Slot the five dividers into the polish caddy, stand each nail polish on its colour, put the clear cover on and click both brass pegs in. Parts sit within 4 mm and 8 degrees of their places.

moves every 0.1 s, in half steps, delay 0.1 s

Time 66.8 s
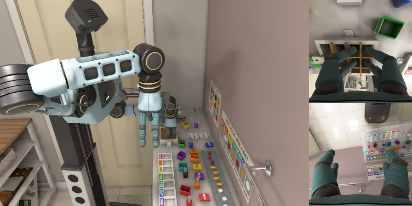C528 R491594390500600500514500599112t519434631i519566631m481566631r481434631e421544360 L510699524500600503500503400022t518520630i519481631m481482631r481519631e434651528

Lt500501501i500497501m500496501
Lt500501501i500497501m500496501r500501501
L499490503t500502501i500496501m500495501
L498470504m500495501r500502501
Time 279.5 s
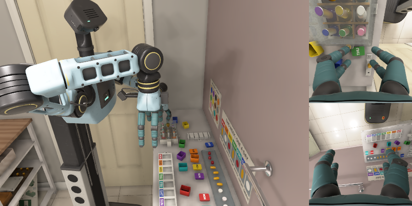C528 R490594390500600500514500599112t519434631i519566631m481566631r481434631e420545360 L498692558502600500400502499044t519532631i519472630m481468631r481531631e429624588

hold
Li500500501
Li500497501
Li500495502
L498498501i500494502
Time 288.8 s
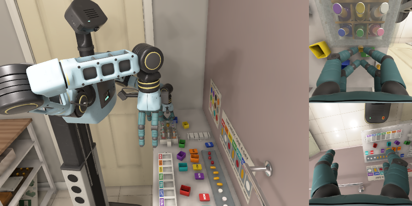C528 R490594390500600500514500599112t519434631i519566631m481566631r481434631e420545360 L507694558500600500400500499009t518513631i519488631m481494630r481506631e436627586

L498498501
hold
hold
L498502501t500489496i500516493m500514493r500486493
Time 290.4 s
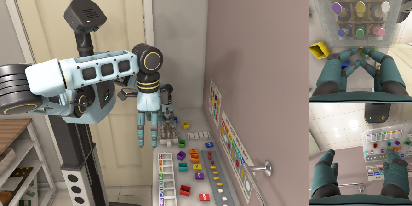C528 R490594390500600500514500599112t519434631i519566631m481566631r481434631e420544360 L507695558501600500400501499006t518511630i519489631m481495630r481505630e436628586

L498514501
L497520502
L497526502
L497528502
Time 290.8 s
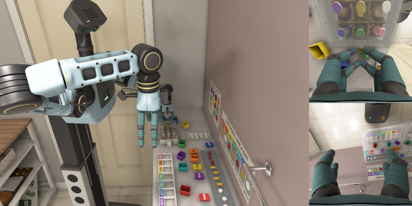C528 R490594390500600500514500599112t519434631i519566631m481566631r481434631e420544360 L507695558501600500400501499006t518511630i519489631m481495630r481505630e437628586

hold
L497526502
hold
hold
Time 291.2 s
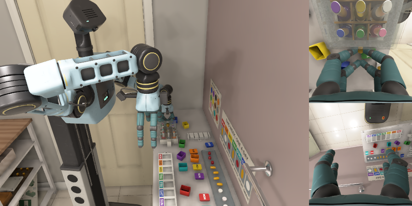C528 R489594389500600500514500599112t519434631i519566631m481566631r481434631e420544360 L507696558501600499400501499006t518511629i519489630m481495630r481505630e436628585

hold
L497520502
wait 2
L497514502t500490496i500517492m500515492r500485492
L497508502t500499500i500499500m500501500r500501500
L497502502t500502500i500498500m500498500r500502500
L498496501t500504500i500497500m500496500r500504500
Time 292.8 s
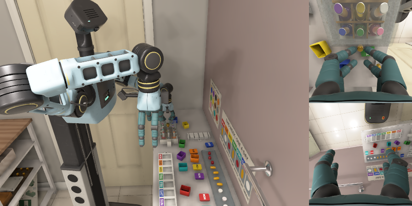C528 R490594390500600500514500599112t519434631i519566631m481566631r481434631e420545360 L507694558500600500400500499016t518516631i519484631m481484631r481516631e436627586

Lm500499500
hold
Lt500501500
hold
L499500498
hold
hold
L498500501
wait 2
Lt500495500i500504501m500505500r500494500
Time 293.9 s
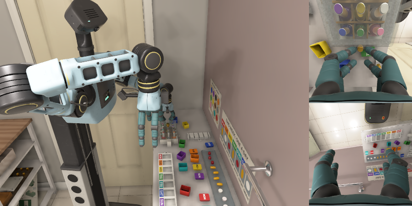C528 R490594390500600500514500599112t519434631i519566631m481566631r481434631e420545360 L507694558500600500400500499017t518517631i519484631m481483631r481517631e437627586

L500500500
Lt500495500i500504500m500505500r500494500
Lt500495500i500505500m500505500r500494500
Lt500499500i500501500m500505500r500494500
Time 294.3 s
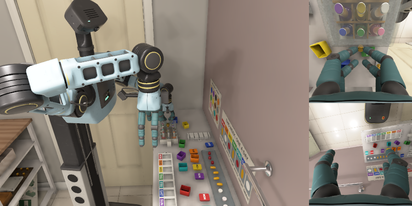C528 R490594390500600500514500599112t519434631i519566631m481566631r481434631e420545360 L507694558500600500400500499009t518512632i519487631m481488631r481511631e437627586

Lm500505500r500494500
Lm500505500
Lt500496499i500505498m500502499r500497499
Lt500493498i500509497m500506497r500494497
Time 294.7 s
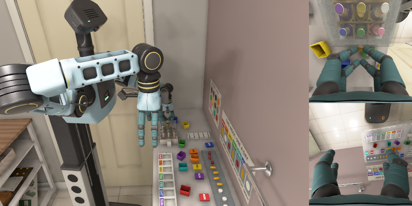C528 R490594390500600500514500599112t519434631i519566631m481566631r481434631e420545360 L507694558500600500400500499010t518513632i519487632m481492632r481506632e437627586

hold
Li500509497r500494497
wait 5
L497504499t500494497i500510496m500507497r500493496
L496506498
hold
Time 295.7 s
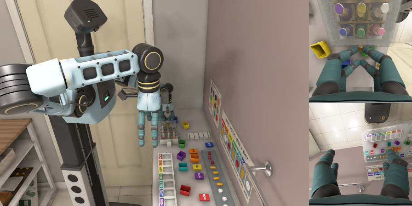C528 R490594390500600500514500599112t519434631i519566631m481566631r481434631e420544360 L507694558500600500400500499007t518511631i519488631m481493631r481505631e437627586

Lt500494498
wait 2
L494508499
L493512500
hold
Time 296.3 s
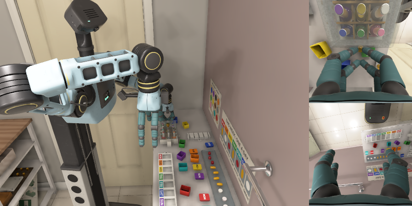C528 R490594390500600500514500599112t519434631i519566631m481566631r481434631e420544360 L507694558501600500400501499007t518511631i519487631m481493631r481505630e436628586

Li500512496m500508497r500492497
Lt500494498i500514495m500509496r500491496
Lt500493497i500515494m500510495r500489495
Lt500492497i500516494m500511495r500488494
Lt500491497i500517493m500512494r500487494
Lt500490496i500518492m500514493r500486492
L493510500i500520492r500485492
Lt500489495i500521491m500516491r500484491
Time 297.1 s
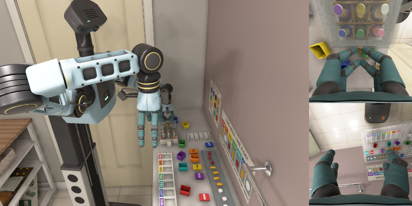C528 R490594390500600500514500599112t519434631i519566631m481566631r481434631e420544360 L507694558501600500400501499006t518510631i519488631m481494630r481505630e436628586

Lt500488495i500522490m500517491r500483490
Li500523489m500518490r500482490
Lt501487494i500524488m500519489r500480488
Lt501486494i500526487m500520488r500479488
Lm500521488r500478487
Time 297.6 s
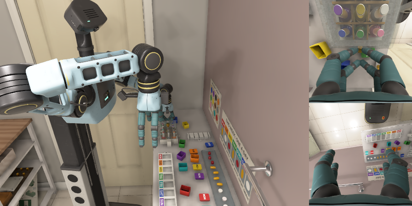C528 R490594390500600500514500599112t519434631i519566631m481566631r481434631e420544360 L507694558501600500400501499006t518510630i519488631m481494630r481504630e436628586

Lt500485493i500527486m500522487r500477486
L494516502t500484492i500528485m500523486r500476485
L492524503t500483492i500530484m500524485r500475484
L492530503i500530483m500525484r500474483
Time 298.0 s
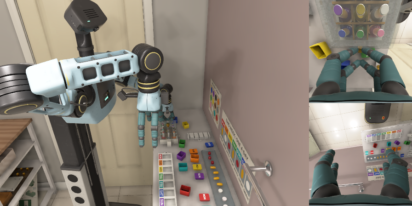C528 R490594390500600500514500599112t519434631i519566631m481566631r481434631e420544360 L507694558501600500400501499005t519509630i519488631m481494630r481504630e436628586

L491532501t500481490i500531482m500526483r500473482
L494528502t500481490i500532481m500527482r500473481
Li500526484m500528481r500472480
Li500525485r500471480
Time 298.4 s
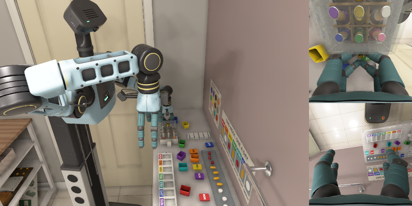C528 R490595389500600501514499599112t519434631i519566631m481566631r481434631e420544360 L507697557501600499400501499000t519504627i519495628m481494630r481504630e436629585

L495514510
hold
hold
L496508509t499488494i500523487m500525484r500475483
L497502507t499498499i500509496m500511493r500490493
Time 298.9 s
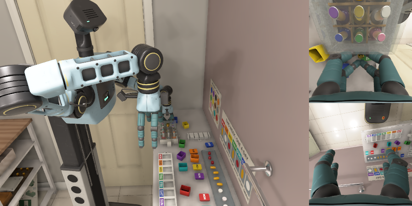C528 R490595389500600500514500599112t519434631i519566631m481566631r481434631e420544360 L507697557501600499400501499000t519504628i519495628m481494630r481504630e436629585

L499494506t499511503i500492502m500493500r500509500
L498488504t500515503i500486503m500486501r500516501
L499480506i500484503
L499474503t500508501i500486502
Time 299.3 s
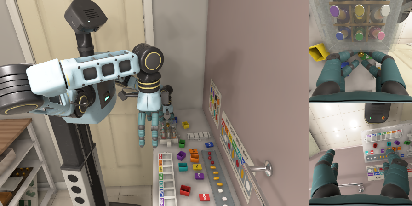C528 R490594390500600500514500599112t519434631i519566631m481566631r481434631e420544360 L507696557500600500400500499012t519516630i519487630m481486630r481513630e436628585

L500472504t500503500i500495500
L502474506t500501500i500499500
hold
Li500501500
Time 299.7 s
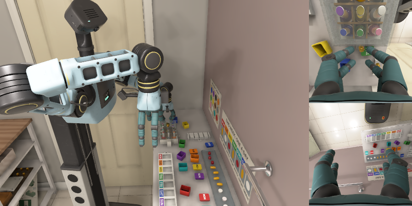C528 R490594390500600500514500599112t519434631i519566631m481566631r481434631e420545360 L507691558500600500400500499025t519520631i519479631m481480631r481520631e436627587

hold
L498498501
hold
L497498499
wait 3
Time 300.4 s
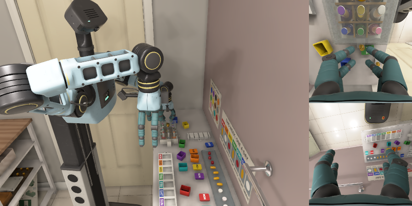C528 R490594390500600500514500599112t519434631i519566631m481566631r481434631e420545360 L507691558500600500400500499025t519520631i519479631m481480631r481520631e437626587

hold
L495508503t500499499i500503499m500503499r500497499
L493516507t500494498i500509497m500509497r500490497
L491522508t500498500i500503499m500503499r500496499
L494522506t500495499i500508498m500509497r500491497
L497516502t500502502i500497502m500496502r500504502
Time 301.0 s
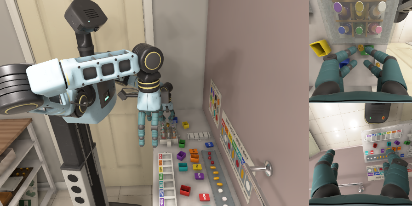C528 R490594390500600500514500599112t519434631i519566631m481566631r481434631e420545360 L506693559500600500400500499016t519517630i519485629m481485629r481514629e436627587

Lt500502501
Lr500506502
hold
Lm500499500
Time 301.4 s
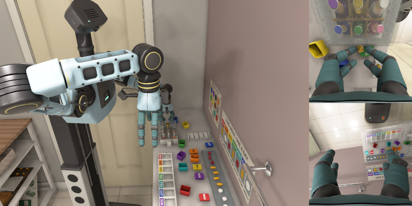C528 R490594390500600500514500599112t519434631i519566631m481566631r481434631e420545360 L506695559500600500400500499019t519518631i519483631m481483631r481517631e436627586

hold
Lt500495500i500505500m500505500r500495500
hold
Lt500495500i500505500m500505500r500495500
Lt500495500i500505500m500505500r500495500
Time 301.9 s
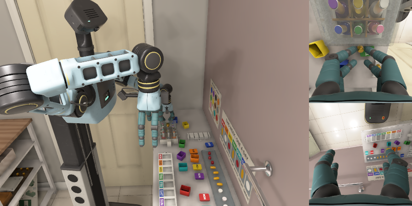C528 R490594390500600500514500599112t519434631i519566631m481566631r481434631e420545360 L506695559500600500400500499014t519515631i519485631m481485631r481515631e436627586

Lt499500500i500501500m500505500r500495500
Lt500501500m500505500r500495500
Lm500505500r500495500
Lm500505500r500495500
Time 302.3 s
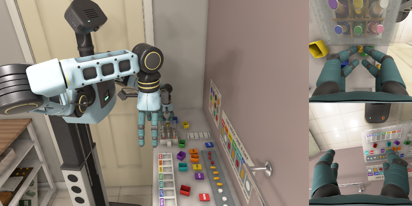C528 R490594390500600500514500599112t519434631i519566631m481566631r481434631e420545360 L506695559500600500400500499012t518514631i519486632m481490631r481510631e436627586

Lt500498499i500503499m500501499r500499499
Lt500495498i500508497m500505497r500495497
Lt500492497i500511495m500509495r500491495
Li500511496r500492496
Lt500494498
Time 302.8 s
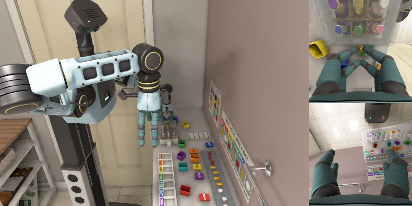C528 R490594390500600500514500599112t519434631i519566631m481566631r481434631e420545360 L506695559500600500400500499009t519513631i519488631m481494630r481506630e436627586

hold
Lm500507497
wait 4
L501498497
L502498496
L503498493
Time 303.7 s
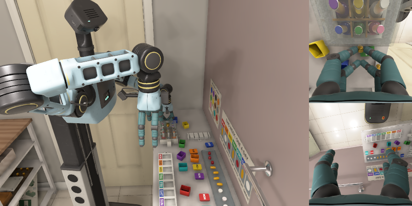C528 R490594390500600500514500599112t519434631i519566631m481566631r481434631e420545360 L506695559500600500400500499009t519513631i519488631m481494630r481506630e436627586

L501500494
L502500492
hold
L501500494
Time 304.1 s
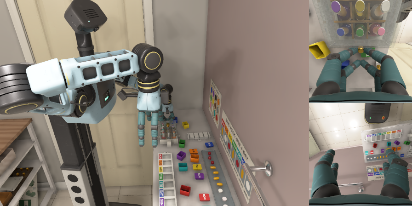C528 R490594390500600500514500599112t519434631i519566631m481566631r481434631e420544360 L507695558500600500400500499009t519513631i519488631m481494630r481506630e436628586

hold
L498500501
hold
hold
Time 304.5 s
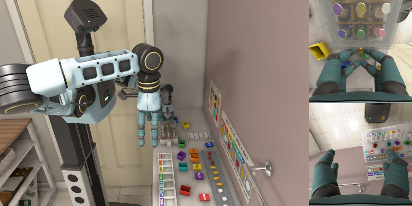C528 R490594390500600500514500599112t519434631i519566631m481566631r481434631e420544360 L507695558500600500400500499009t519513631i519488631m481494630r481506630e437628585

hold
L498500501t500496499i500507497m500506498r500495498
Lt500499499i500502499m500502499r500498499
Lt500501500i500499500m500499500r500501500
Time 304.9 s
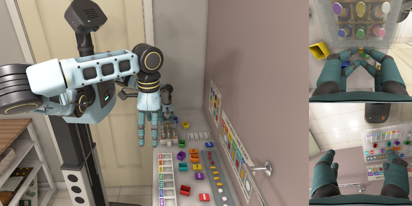C528 R490594390500600500514500599112t519434631i519566631m481566631r481434631e420544360 L507695558500600500400500499009t519513631i519488631m481494630r481506630e437628586

Lt500503500i500497500m500497500r500503500
Lt500504500i500496500m500496500r500504500
Lt500503500i500497500
Lt500501500m500494500r500506500
Lt500499501m500494501r500506501
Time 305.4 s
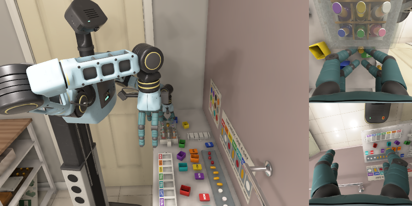C528 R490594390500600500514500599112t519434631i519566631m481566631r481434631e420545360 L507695558500600500400500499017t519517631i519484631m481490630r481510630e437628586

hold
Lt500499500
Lm500498500r500502500
L498496501
L498494501r500501500
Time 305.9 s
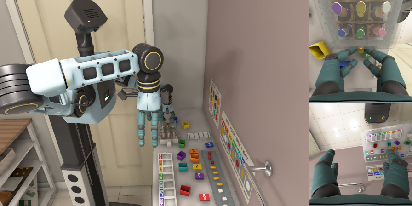C528 R490594390500600500514500599112t519434631i519566631m481566631r481434631e420545360 L507695558500600500400500499016t519516631i519484631m481485631r481516631e437628586

L498492501
hold
L498494501
hold
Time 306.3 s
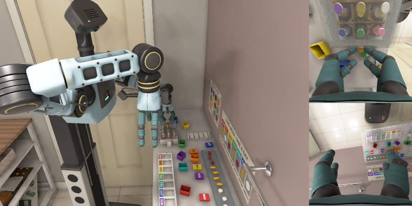C528 R490594390500600500514500599112t519434631i519566631m481566631r481434631e420545360 L507694558500600500400500499016t519516631i519484631m481484631r481516631e437628586

hold
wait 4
L497500499t500495500i500505500m500505500r500496500
hold
L496500500i500505500r500495500
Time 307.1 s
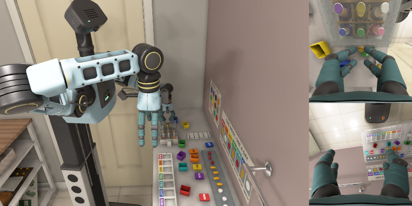C528 R490594390500600500514500599112t519434631i519566631m481566631r481434631e420545360 L507694558500600500400500499012t519514631i519485631m481486631r481515631e437627586

Lt500502500i500501500m500505500r500495500
Lm500505500r500495500
Lm500505500r500495500
Lm500505500r500495500
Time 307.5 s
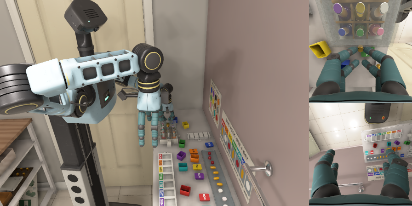C528 R490594390500600500514500599112t519434631i519566631m481566631r481434631e420545360 L507694558500600500400500499012t519514631i519486632m481490631r481510631e436627586

Lm500504500r500495500
Lt500496499i500506498m500504498r500496498
Lt500494498i500510496m500507496r500493496
hold
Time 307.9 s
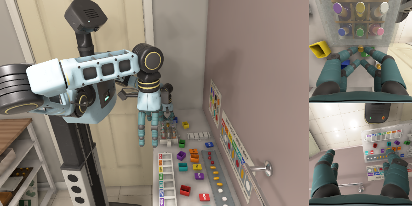C528 R490594390500600500514500599112t519434631i519566631m481566631r481434631e420545360 L507694558500600500400500499011t519515631i519487631m481493631r481507631e436627586

Lt500494498i500509496m500507496
Li500509497m500507497r500493497
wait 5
L498502501t500490496i500517493m500515493r500486493
L498506501t500483492i500527485m500524485r500476485
Lt500479489i500532480m500529480r500471480
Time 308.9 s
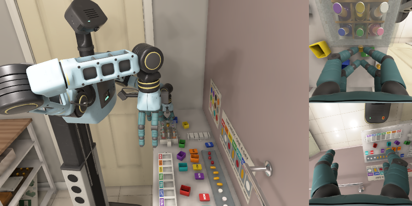C528 R490594390500600500514500599112t519434631i519566631m481566631r481434631e420545360 L507694558500600500400500499007t519513631i519489631m481495630r481506630e436627586

hold
hold
hold
L502508499
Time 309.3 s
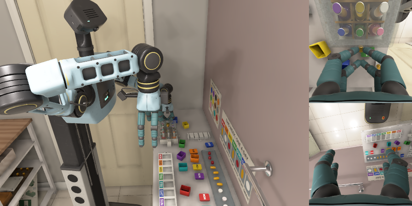C528 R490594390500600500514500599112t519434631i519566631m481566631r481434631e420544360 L507694558500600500400500499006t519512630i519490631m481495630r481505630e436627586

L502510499
L502510499
hold
hold
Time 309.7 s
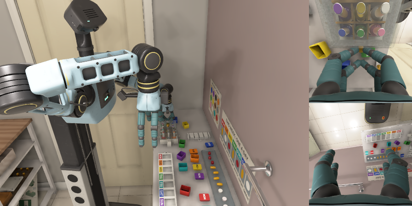C528 R490594390500600500514500599112t519434631i519566631m481566631r481434631e420544360 L507695558500600500400500499006t519512630i519490631m481495630r481505630e437628586

hold
Lt500493500i500512495m500511494r500489494
L498508501t500485496m500494500r500506500
hold
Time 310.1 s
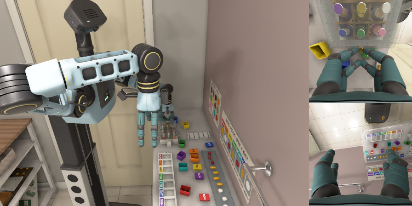C528 R490594390500600500514500599112t519434631i519566631m481566631r481434631e420544360 L507695558500600500400500499007t518512630i519489631m481495630r481506630e437628586

Lm500494500r500506500
Lt500488496i500516493m500493501r500508501
Lm500492501r500508501
Lm500492501r500509501
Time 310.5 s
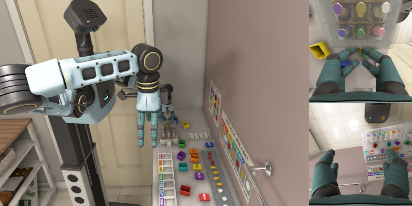C528 R490594390500600500514500599112t519434631i519566631m481566631r481434631e420544360 L507695558500600500400500499007t518508630i519485632m481488630r481514630e437628586

hold
hold
hold
L498504501t500492497i500514495m500497500r500501500
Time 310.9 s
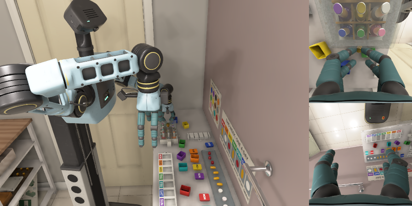C528 R490594390500600500514500599112t519434631i519566631m481566631r481434631e420544360 L507695558500600500400500499007t518508630i519485632m481481631r481521631e437628586

L498500501t500497499i500505498m500499500
Lt500501500i500499500
L498500501t500503500i500497500m500499500r500502500
L497500502m500502500r500499500
L496498500m500504500r500495500
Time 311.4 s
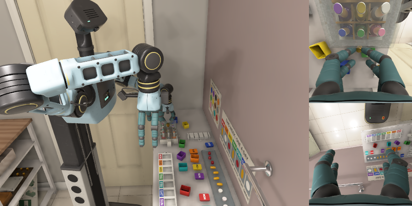C528 R490594390500600500514500599112t519434631i519566631m481566631r481434631e420544360 L507695558500600500400500499012t518510630i519482633m481479631r481522631e437628586

L496494500
L498492501
hold
hold
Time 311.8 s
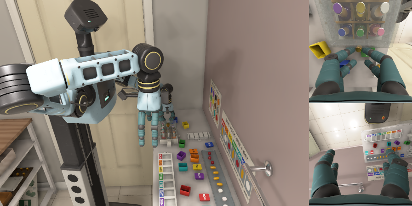C528 R490594390500600500514500599112t519434631i519566631m481566631r481434631e420545360 L507694558500600500400500499014t518511630i519481633m481483631r481517631e436627586

Lt500505500i500501499
Li500502499
Lt500504501
Lt500502501
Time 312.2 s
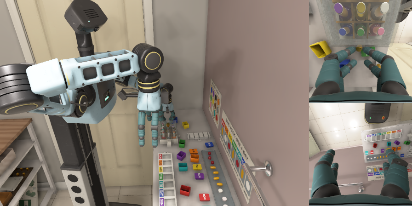C528 R490594390500600500514500599112t519434631i519566631m481566631r481434631e420545360 L507694558500600500400500499016t518514630i519482632m481483631r481517631e437627586

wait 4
L497502499
L494506499
L493506500
L491504501i500501500
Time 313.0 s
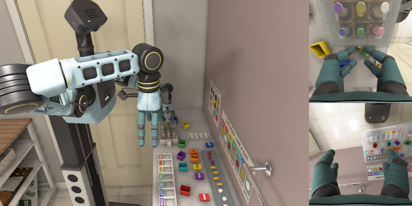C528 R490594390500600500514500599112t519434631i519566631m481566631r481434631e420545360 L507694558500600500400500499018t518516631i519482632m481483631r481517631e436627586

Li500502499
Li500503499
L497498499
hold
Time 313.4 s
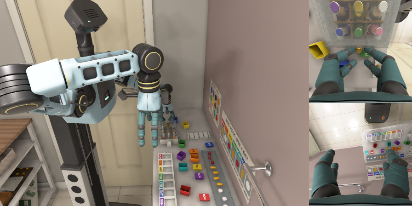C528 R490594390500600500514500599112t519434631i519566631m481566631r481434631e420545360 L506695558500600500400500499018t518516631i519482631m481483631r481517631e436627586

hold
Li500502500
hold
L500498500
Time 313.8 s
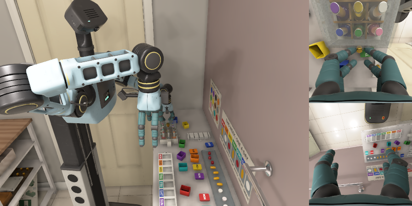C528 R490594390500600500514500599112t519434631i519566631m481566631r481434631e420545360 L506694558500600500400500499017t518516631i519483631m481483631r481517631e436627586

L501496502
L503496501
L503494501i500499500
hold
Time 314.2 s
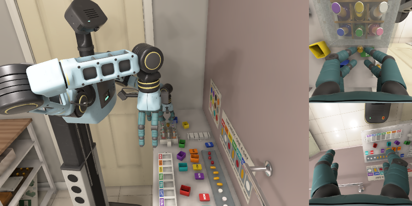C528 R490594390500600500514500599112t519434631i519566631m481566631r481434631e420545360 L507694558500600500400500499015t518516631i519485631m481483631r481517631e436627586

hold
hold
hold
L498500504t500494500i500505500m500505500r500495500
hold
